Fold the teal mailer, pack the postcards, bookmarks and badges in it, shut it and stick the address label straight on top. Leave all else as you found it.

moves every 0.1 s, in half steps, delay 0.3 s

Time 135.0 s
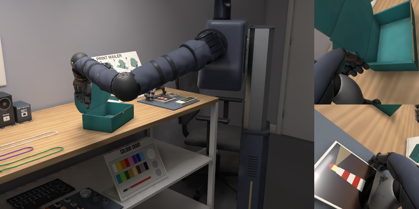C515 R501628755500600500434500425096t515481619i521613620m504613622r487614618l472611598e578545749 L426594608500600500517500402062t515491624i521415625m504415625r488414622l472412609e475556522

Rt500509502i500499501m500503500
Rt500519504i500493502m500501500
Rt500523503i499486503m500497500r501496501
Rm500496500
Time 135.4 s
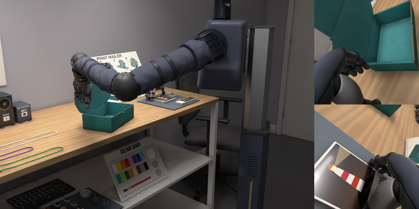C515 R500628755500600500434500425096t515486622i521605624m504606624r487604621l472602604e578544749 L426594608500600500517500402062t515491624i521415625m504415625r488414622l472412609e475556522

Rt501524504i499481505m500489502r500495501l500499501
R498502498t500526505r500494501l500497502 L500500498
hold
Rm501493501
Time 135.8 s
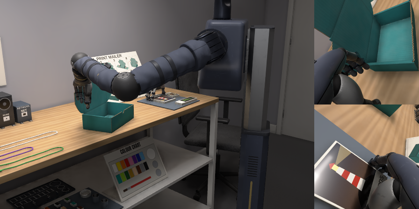C515 R501628756500600500434500425096t515490623i521606623m504607623r487606621l472602604e578544749 L426594608500600500517500402062t515491624i521415625m504415625r488414622l472412609e475556522

L501500504
R502506502
R502504502
R502498502
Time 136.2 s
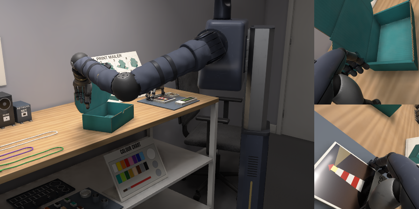C515 R500627755500600500434500425096t515487623i521605624m504604625r487604622l472598606e578544749 L426594607500600500517500402062t515491624i521415625m504415625r488414622l472412609e475556522

R500486502
R500470502 L500500500
R500444498
R499418494500502500500
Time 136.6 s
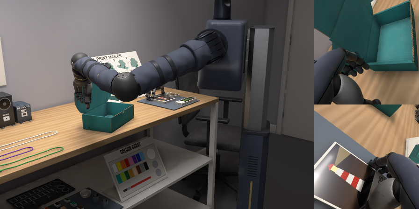C515 R501627755500600500434500425096t515487623i521605624m504604625r487604622l472597606e578544749 L426594608500600500517500402062t515491624i521415625m504415625r488414622l472412609e475556522

R492418483500512500500
R479446466500526500500
R472472455500534500500
R469486452500536500500
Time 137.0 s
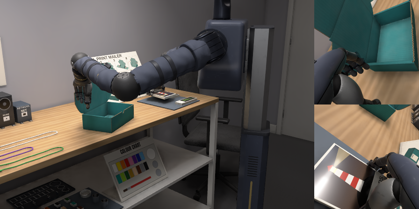C515 R501619755500600500434500425096t515487623i521605625m504604625r487604622l472597606e582540749 L426594608500600500517500402062t515491624i521415625m504415625r488414622l472412609e475556522

R471490449500536500500
R473492449498538500500
R473490451498538500500
R471490451500538500500
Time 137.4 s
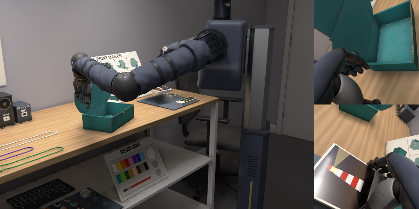C515 R496609748500600501421501439096t515487623i521605625m504604625r487604622l472597606e587537749 L426594608500600500517500402062t515491624i521415625m504415625r488414622l472412609e475556522

R471490449500538500500
R471492449500538500500
R471490449500536500500e476500503
R471490449500536500500
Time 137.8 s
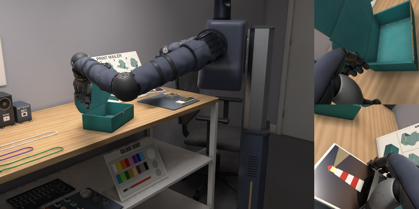C515 R489607737501600500406501466096t515487623i521605625m504604625r487604622l472597606e587537749 L426594608500600500517500402062t515491624i521415625m504415625r488414622l472412609e475556522

R471490451500538500500
R471492451498538500500
R469490452498538502500
R471490451500538500500i500484504m500495501r500495501
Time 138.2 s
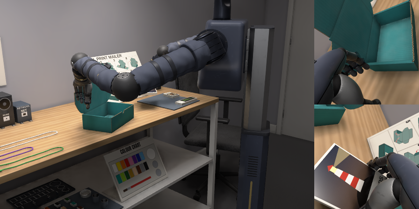C515 R484606727501600500401501488096t515487623i521605625m504604625r487604622l472597606e582537749 L426595608500600500517500402062t515491624i521415625m504415625r488414622l472412609e475557522

R469490446500536500500
R463492436500534500500e415516485
R456494425500526500500
R450496414
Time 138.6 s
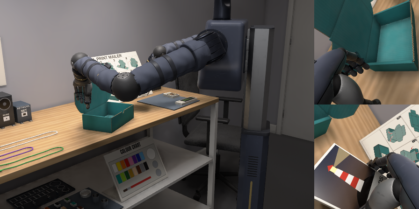C515 R477603716500600500402500519096t515487623i521605624m504604625r487604622l472597606e571541749 L426594608500600500517500402062t515491624i521415625m504415625r488414622l472412609e475556522

R448498408
R447498406500500500500
R451500404e406518448
R457504403e412514443
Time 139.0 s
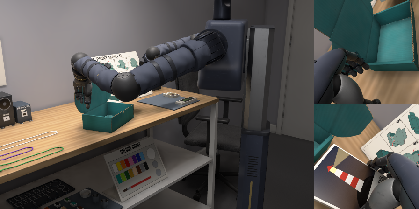C515 R468602700500600500407500537096t515488623i521605625m504604625r487604622l472597606e552545745 L426594608500600500517500402062t515491624i521415625m504415625r488414622l472412609e475556522

R459504403e417516436
R459504403e422516432
R457510405e428514427
R456520411e435516424
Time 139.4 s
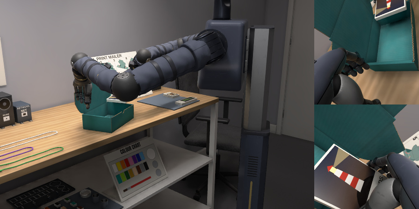C515 R457603680500600500407500537096t515488623i521605625m504604625r487604622l472597606e532549734 L426595608500600500517500402062t515491624i521415625m504415625r488414622l472412609e475557522

R467520432
R486510468
R497500494
hold
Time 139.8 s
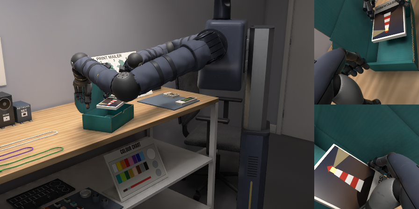C515 R448605660501600500407501537096t515488623i521605625m504604625r487604622l472597606e517553718 L426594608500600500517500402062t515491624i521415625m504415625r488414622l472412609e475556522

hold
hold
hold
R502500498
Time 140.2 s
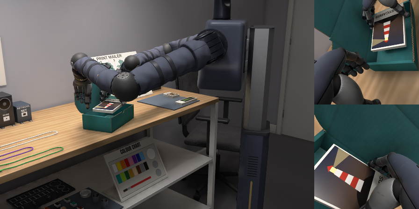C515 R445607656500600500407500537096t515488623i521605625m504604625r487604622l472597606e514554715 L426594608500600500517500402062t515491624i521415625m504415625r488414622l472412609e475556522

hold
hold
hold
hold
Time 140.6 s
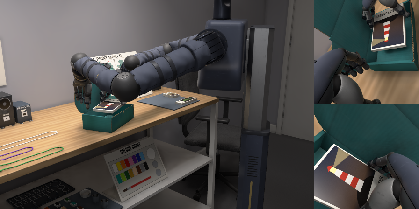C515 R445607656500600500407500537096t515488623i521605625m504604625r487604622l472597606e514554715 L426595608500600500517500402062t515491624i521415625m504415625r488414622l472412609e475556522

R492520503
R488542504
R492554503
R496552501
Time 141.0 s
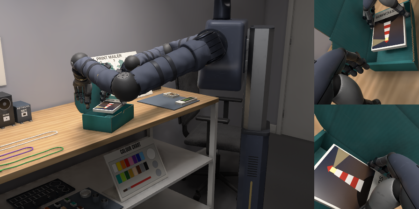C515 R446607656500600500407500537096t515488623i521605625m504604625r487604622l472597606e514554715 L426594608500600500517500402062t515491624i521415625m504415625r488414622l472412609e475556522

R498554500t501529505i498483504m500495500r501494501e503522492
R500552500e503520492
R500544500e503518494
R500532500 Le500496498
